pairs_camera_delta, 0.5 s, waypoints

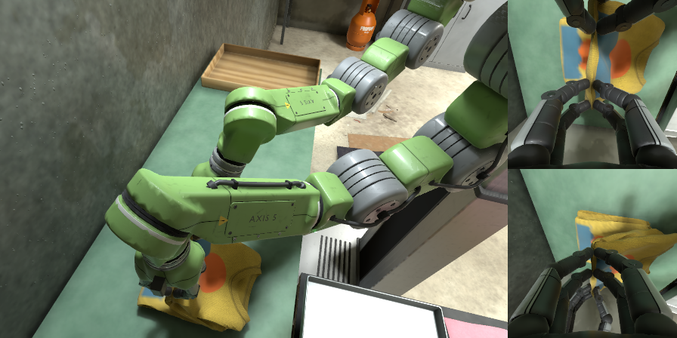R -115 111 559, -44 76 49, 90 38 22, 0, tips 19 -5 148, 18 10 149, -18 8 148, -18 -8 148. L -134 193 490, -14 59 79, 98 22 1, 1, tips 17 7 148, 18 -11 148, -18 -9 147, -18 8 148. Base. Camera 1455, 7 -65 -76

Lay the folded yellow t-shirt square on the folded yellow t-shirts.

R: position x=-27 y=+15 z=+27 rotation rx=-1.1 ry=-3.4 rz=+1.8 thumb thumb_x=-1 thumb_y=+16 thumb_z=-8 index index_x=+0 index_y=-24 index_z=-12 middle middle_x=+0 middle_y=-23 middle_z=-12 ring ring_x=+0 ring_y=+24 ring_z=-13 | L: position x=-27 y=+14 z=+25 rotation rx=-1.0 ry=+2.6 rz=-2.3 grip=-1 thumb thumb_x=+1 thumb_y=-17 thumb_z=-8 index index_x=+0 index_y=+25 index_z=-12 middle middle_x=+0 middle_y=+21 middle_z=-10 ring ring_x=+0 ring_y=-23 ring_z=-12 | base forward=+0 left=+0 turn_left=+0.0
